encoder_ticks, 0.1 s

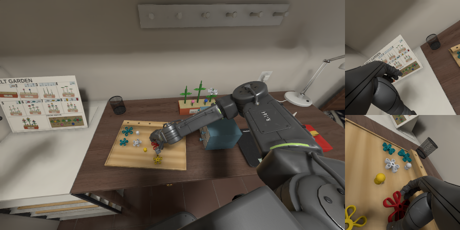R joints 84 37 -120 112 29 -47 81, 479 -77 22, 0 0 -100, 90 43 0, 54, tips 13 6 105, 20 73 105, 5 73 106, -9 34 52, -18 34 47. L joints 155 78 -133 120 87 -74 40, 459 337 353, 0 0 -100, -100 0 0, 81, tips 13 10 103, 18 -89 104, 3 -90 105, -11 -90 102, -24 -88 86. Torso joints 676. Base. Head -21 46. Camera 129 -28 598, 65 -25 -72, -35 -93 0
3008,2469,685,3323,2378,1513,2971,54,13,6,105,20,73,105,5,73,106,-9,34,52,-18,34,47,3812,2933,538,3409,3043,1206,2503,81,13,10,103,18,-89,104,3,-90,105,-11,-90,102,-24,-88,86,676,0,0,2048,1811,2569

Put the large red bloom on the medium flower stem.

3011,2470,685,3326,2380,1511,2970,39,13,9,105,20,72,106,5,70,105,-9,35,51,-17,34,47,3812,2933,538,3409,3043,1206,2503,81,13,10,103,18,-89,104,3,-90,105,-11,-90,102,-24,-88,86,676,0,0,2048,1812,2569
